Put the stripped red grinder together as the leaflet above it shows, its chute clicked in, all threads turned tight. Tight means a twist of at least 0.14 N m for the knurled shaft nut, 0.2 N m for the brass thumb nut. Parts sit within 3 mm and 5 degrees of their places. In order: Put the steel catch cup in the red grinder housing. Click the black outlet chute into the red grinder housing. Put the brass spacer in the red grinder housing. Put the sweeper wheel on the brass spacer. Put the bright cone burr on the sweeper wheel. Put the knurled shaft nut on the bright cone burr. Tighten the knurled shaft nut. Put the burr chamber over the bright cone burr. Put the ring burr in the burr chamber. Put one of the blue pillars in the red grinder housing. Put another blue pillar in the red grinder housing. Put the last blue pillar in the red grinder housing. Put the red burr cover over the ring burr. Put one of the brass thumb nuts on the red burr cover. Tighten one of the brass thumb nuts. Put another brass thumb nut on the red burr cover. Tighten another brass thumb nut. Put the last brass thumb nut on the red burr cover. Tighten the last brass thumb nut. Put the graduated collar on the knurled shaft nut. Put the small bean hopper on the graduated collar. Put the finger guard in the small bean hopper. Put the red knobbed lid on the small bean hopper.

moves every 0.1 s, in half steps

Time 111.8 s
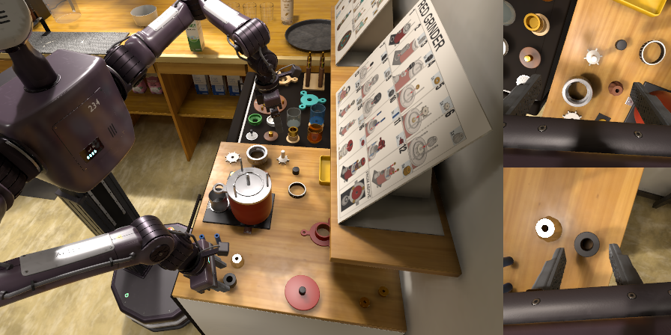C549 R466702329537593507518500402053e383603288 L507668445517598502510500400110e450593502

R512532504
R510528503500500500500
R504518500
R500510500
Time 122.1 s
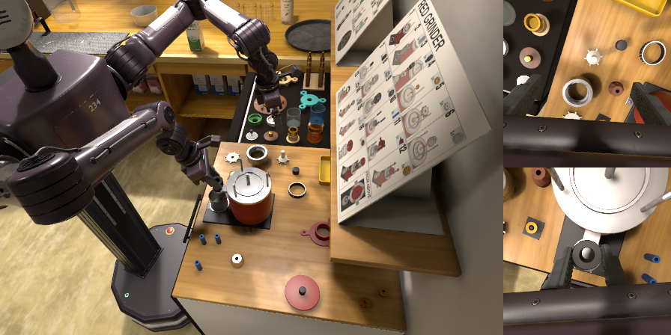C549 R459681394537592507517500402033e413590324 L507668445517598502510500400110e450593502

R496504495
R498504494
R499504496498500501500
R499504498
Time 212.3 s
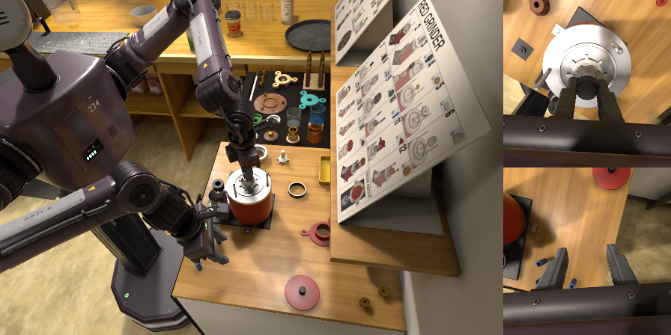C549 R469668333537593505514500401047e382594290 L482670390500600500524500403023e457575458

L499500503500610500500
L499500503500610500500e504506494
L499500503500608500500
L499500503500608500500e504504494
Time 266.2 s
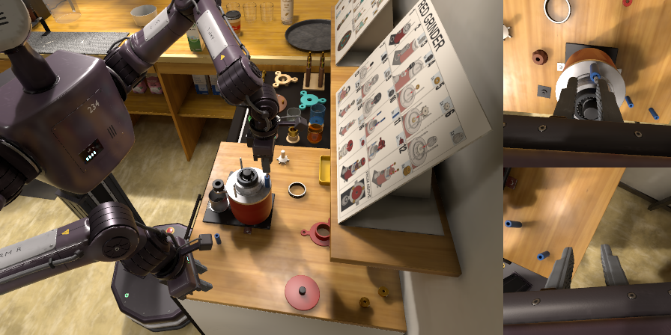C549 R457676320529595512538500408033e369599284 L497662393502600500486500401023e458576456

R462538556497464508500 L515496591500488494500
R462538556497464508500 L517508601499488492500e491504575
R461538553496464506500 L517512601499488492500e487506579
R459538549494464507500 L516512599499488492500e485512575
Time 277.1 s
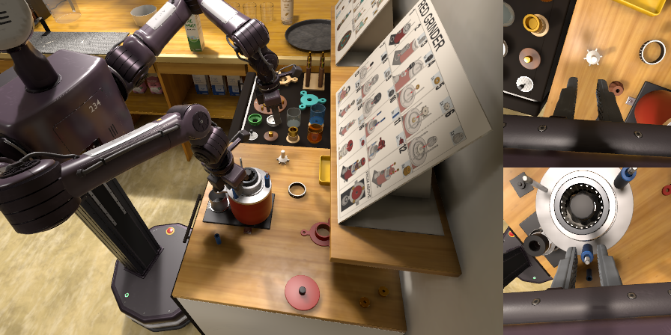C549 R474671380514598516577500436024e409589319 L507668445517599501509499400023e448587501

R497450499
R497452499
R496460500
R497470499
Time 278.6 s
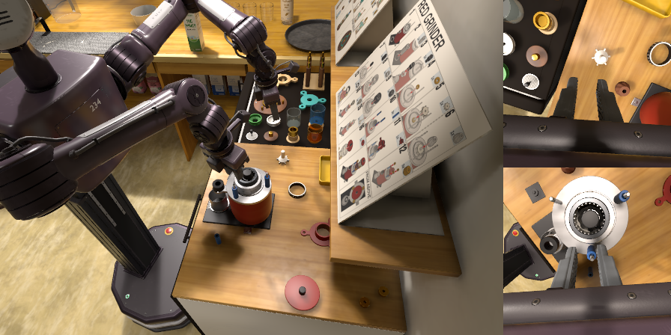C549 R475660385513598517580500440024e411583323 L505668452517599502513499401023e444587505

B500499551
B500499559
B500499566
B500498572
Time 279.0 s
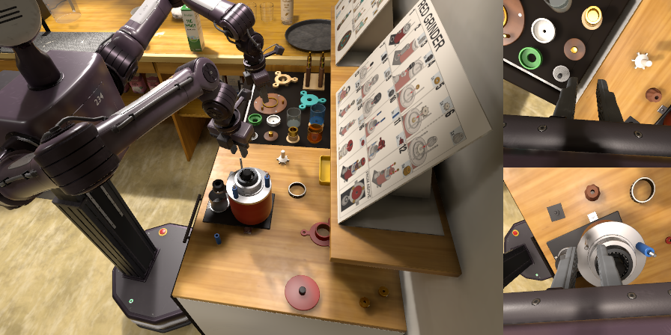C549 R478660406510598519589500455024e426583333 L496668477516599505531499405023e426587518

B501498575
B501498576
B500499576
B500499573
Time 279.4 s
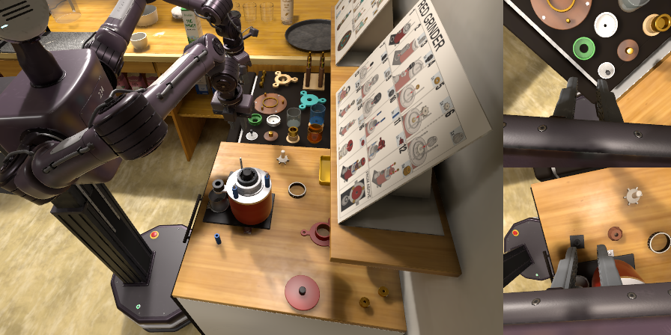C549 R476660433505598520597500476024e442583351 L477668507515599508552499414023e400587530

B500498569
B500498563
B500499554
B500499544
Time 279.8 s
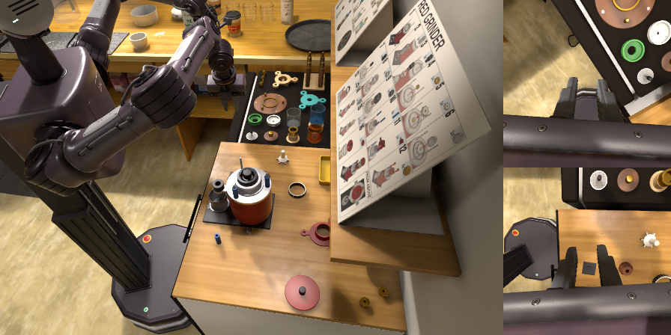C549 R469660455501598521600500496024e452583367 L456668527513599511567499426023e376587536

B500499534
B500500522
B500500510
hold
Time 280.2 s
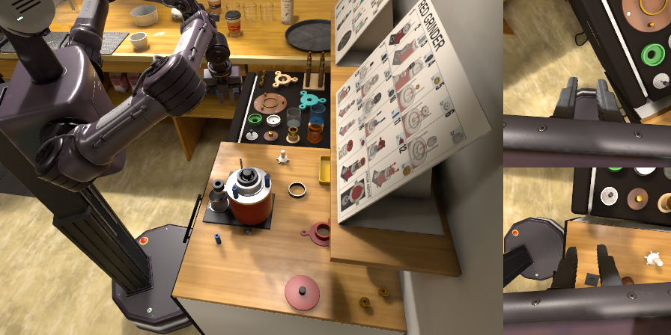C549 R466660463500598521600500503024e455583374 L447668534512599512572499431023e367587537

hold
R495502478500500500509
R492506458500498500500
R490510433497496499500
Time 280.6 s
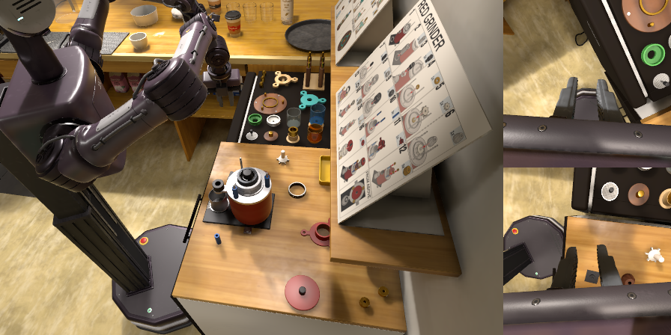C549 R465661459499598521600500503024e456583370 L448668534512599512572499431023e367587537

R489514409496494500500
R487516398
R485518394498496501500
R487518393496494500500
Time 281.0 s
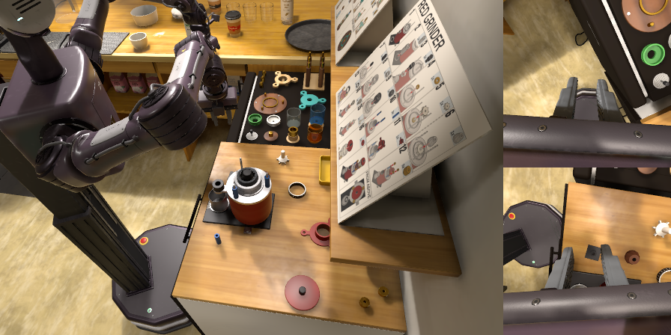C549 R463665438499598519600500507033e456585351 L448668534512599512572499431023e367587537

R485518394494494500500
R485518394496494500500e479510416
R486518396496494500500e474512414
R487518393496494500500e470520415
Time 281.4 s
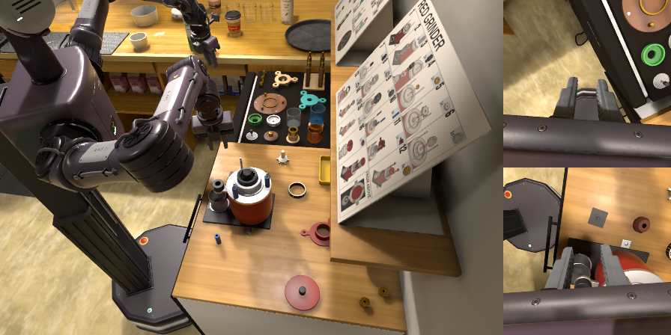C549 R460669415499599515599499511033e452588332 L447668534512599512572499431023e367587537

R486520391496494501500e463528414
R487522393496494500500e454520419
R488524395494494500500e450520425
R488526395494492500500e448530430
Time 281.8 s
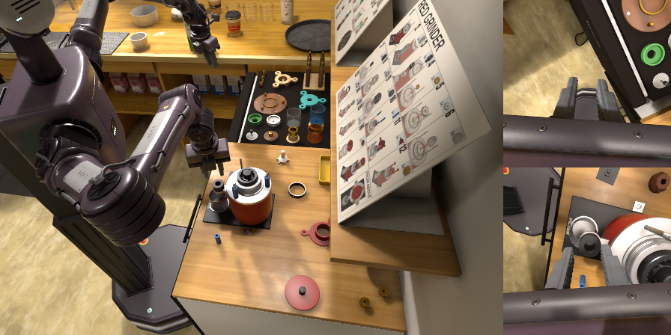C549 R458674392498599512599500516033e441593312 L448668534512599512572499431023e367587537

R489532399493490499500e450544434
R494542401490488497500e454548445
R497552406488484498500
R500558420488482496500
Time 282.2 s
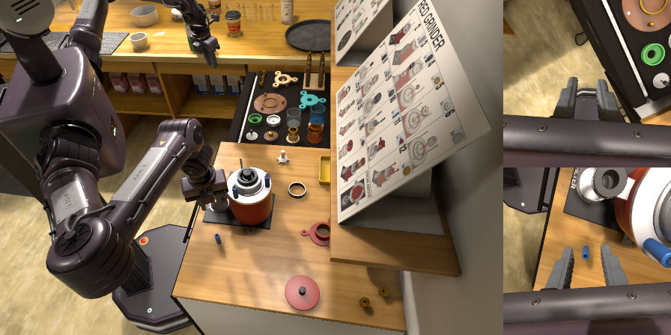C549 R456683371498600507597500526033e430604299 L447668534512599512572499431023e367588537

R502562436488484496500
R502560458490490497500
R500552478495494498500
R499538492
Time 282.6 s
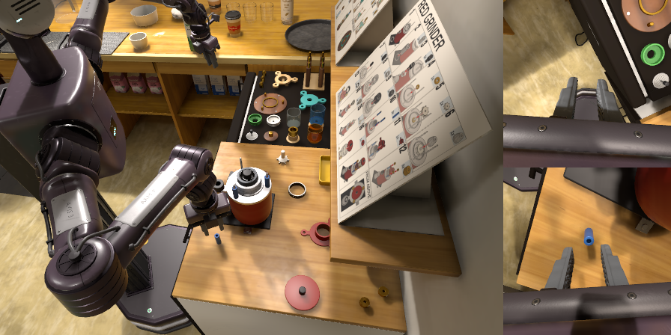C549 R457696361500600500594500534033e427610296 L448668534512599512572499431023e367587537

R499526498
hold
R497502499
hold
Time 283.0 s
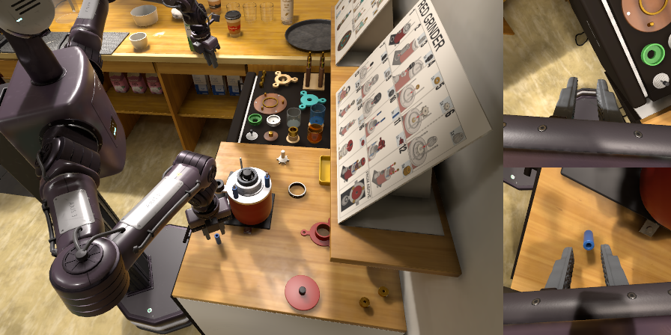C549 R457700361500600500594500534033e428611297 L448668534512599512572499431023e367587537

hold
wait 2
R499498503
hold
hold
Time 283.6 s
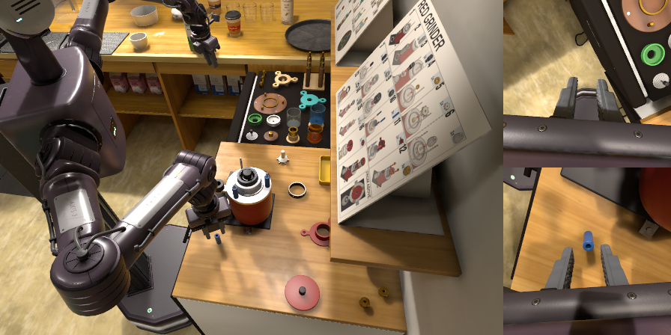C549 R457700361500600500594500534033e428611297 L448668534512599512572499431023e367587537

R498500501
hold
hold
R498512501
R499528503
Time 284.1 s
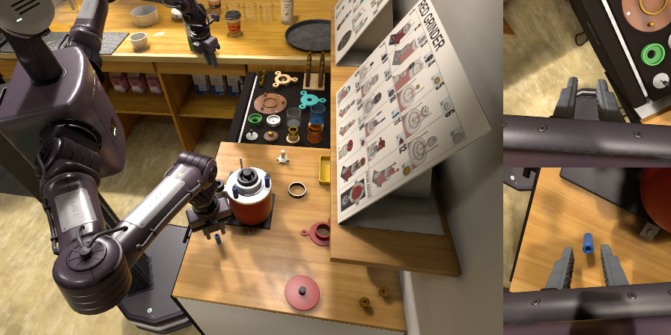C549 R457702362500600500594500534033e429611297 L447668534512599512572499431023e367587537

R500534500e514510507
R500532500e510514504
R497524499
R497516499
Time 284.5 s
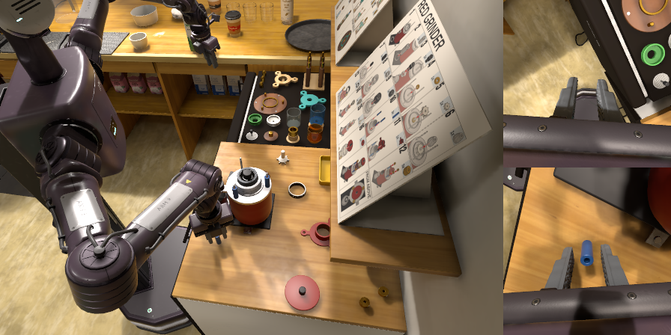C549 R457708362500600500594500534033e431613298 L448668534512599512572499431023e367587537

hold
hold
R500500500500500500467
hold
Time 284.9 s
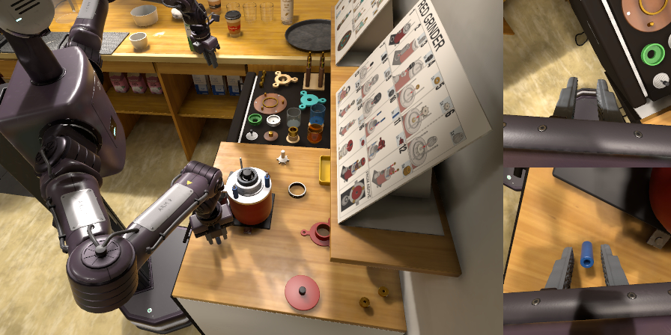C549 R457709362500600500594500534033e431613298 L447668534512599512572499431023e367587537

hold
R497498499
hold
hold
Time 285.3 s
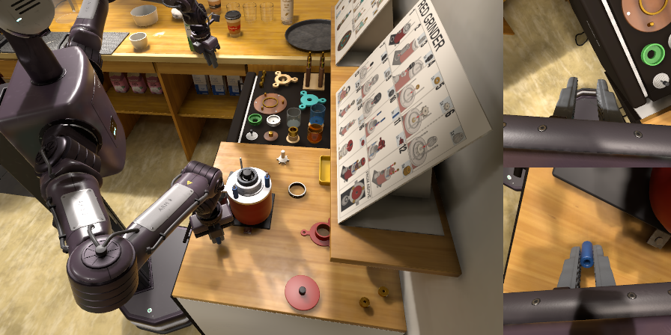C549 R457709362500600500594500534014e431613298 L448668534512599512572499431023e367587537

hold
hold
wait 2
R497482499
R494464502
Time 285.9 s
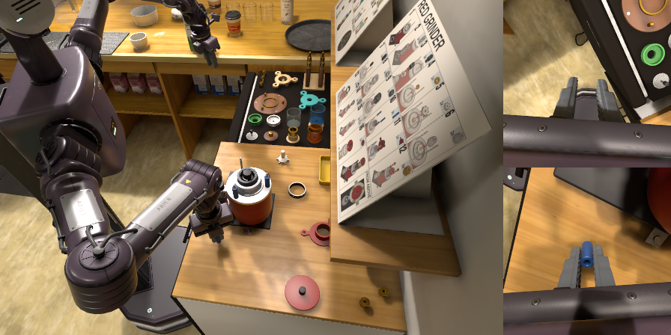C549 R457707362500600500594500534014e431613298 L448668534512599512572499431023e367587537

R485448517
R474438532
R467432546500498500500
R468432558
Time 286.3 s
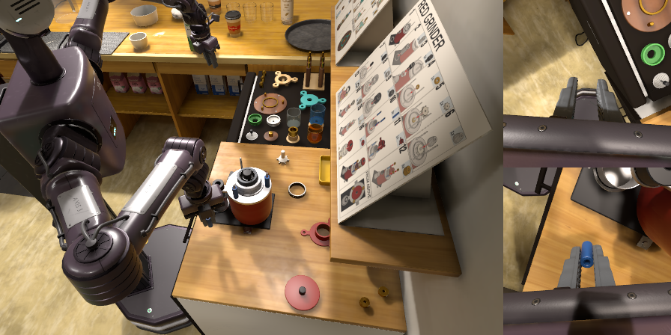C549 R452693370500600500594500535014e433609300 L447668534512599512572499431023e367587537

R485432564e546440550
R507428564e539418560
R528426560e528416560
R540430555e520424559
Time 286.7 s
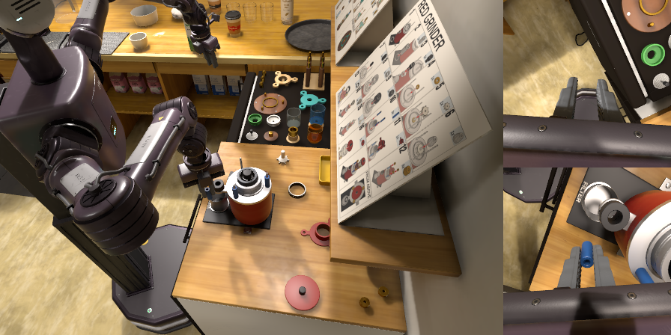C549 R455677384500600500594500535014e441593312 L448668534512599512572499431023e367587537

R546432550e512434558
R552434548e504434559
R556434548e501438562
R556434548e506450562
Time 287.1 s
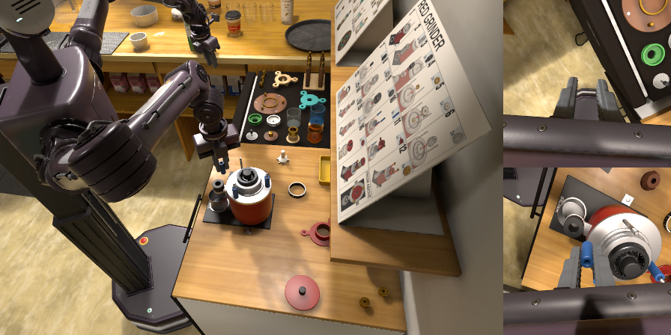C549 R467663395500600500594500535014e442579324 L447668534512599512572499431023e367587537

R552442544e504460559
R545452538e497460557
R535478527e502474547
R522502517
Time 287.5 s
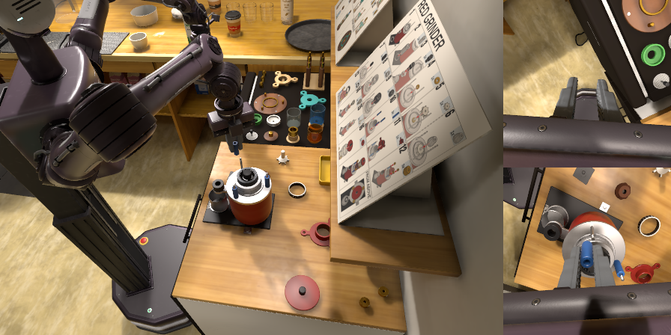C549 R476655403500600500594500535014e442570336 L447668534512599512572499431023e367587537

R511518506
R502520499
R499510496
hold
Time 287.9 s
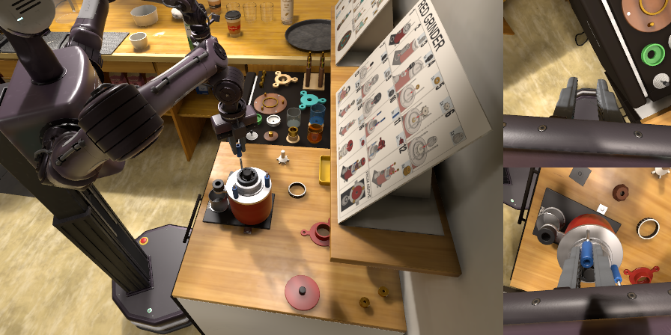C549 R477658403500600500594500535014e444572337 L448668534512599512572499431023e367587537

hold
R497500499
hold
R500500496
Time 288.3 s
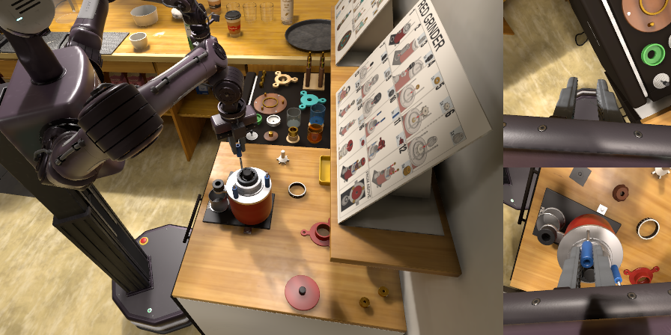C549 R477659404500600500594500535014e444572337 L447668534512599512572499431023e367587537

hold
R500500496
hold
R497504499
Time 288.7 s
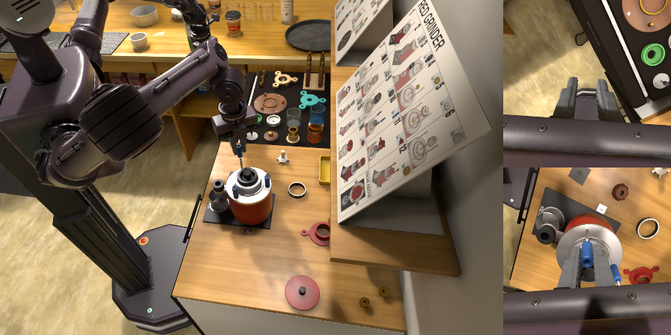C549 R478659403500600500594500535014e444572337 L447668534512599512572499431023e367587537

R497508499
R499510498
R499506496
R499504496
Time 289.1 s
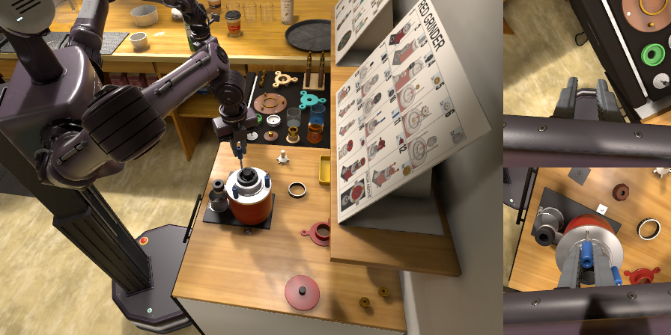C549 R478661403500600500594500535014e445573337 L448668534512599512572499431023e367587537

R497504497
R497508499
R497510499
R499510498
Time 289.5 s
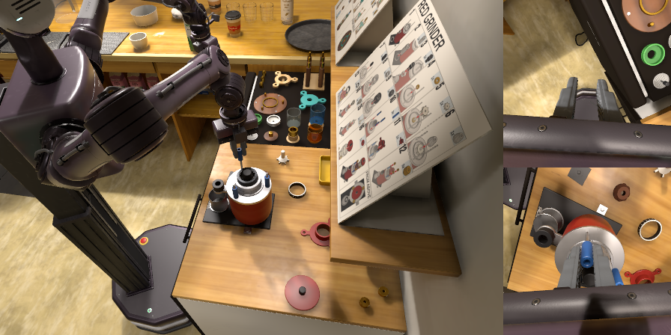C549 R478663403500600500594500535014e445573337 L447668534512599512572499431023e367587537

R499510498
R497510499
R497512499
R497510499
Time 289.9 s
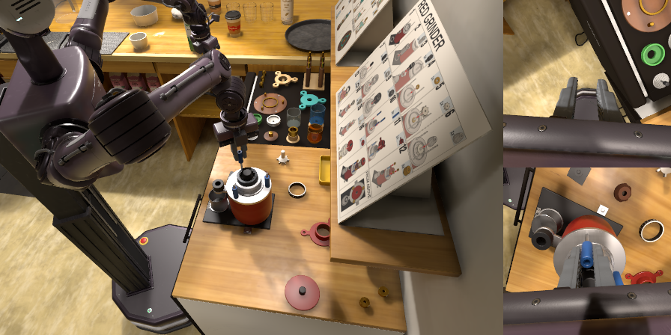C549 R478665403500600500594500535014e446574338 L448668534512599512572499431023e367587537

R497510499
R497510499
R497510499
R499510498
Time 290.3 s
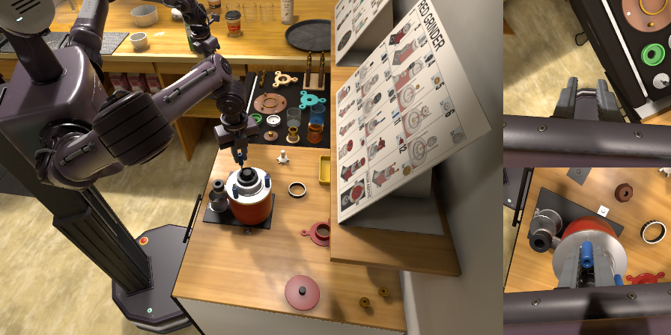C549 R478668403500600500594500535014e447575338 L448668534512599512572499431023e367587537

R499510498
R497510499
R497510499
R497510499
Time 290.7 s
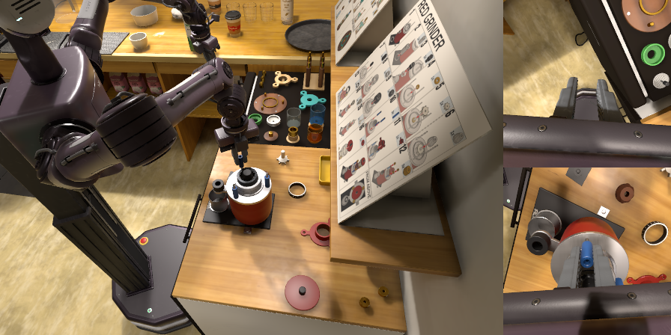C549 R478670403500600500594500535014e448576338 L447668534512599512572499431023e367587537

R497510499
R497510499
R499510498
R499512498
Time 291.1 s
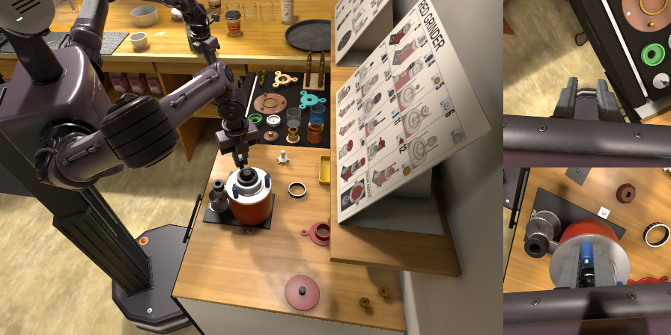C549 R478673403500600500594500535014e449577338 L447668534512599512572499431023e367587537

R497512499
R497510499
R499510498
R499508498
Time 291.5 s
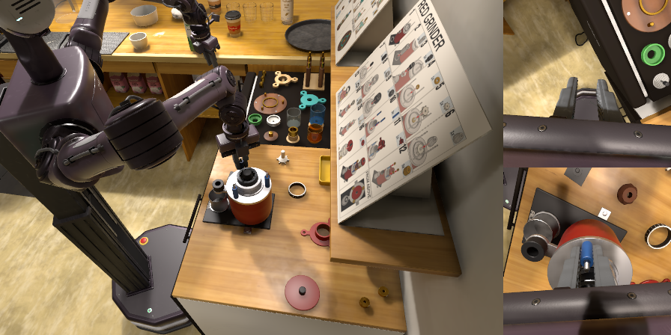C549 R478675403500600500594500535014e450579338 L448668534512599512572499431023e367587537

R497504499
hold
hold
R497502499500500500510
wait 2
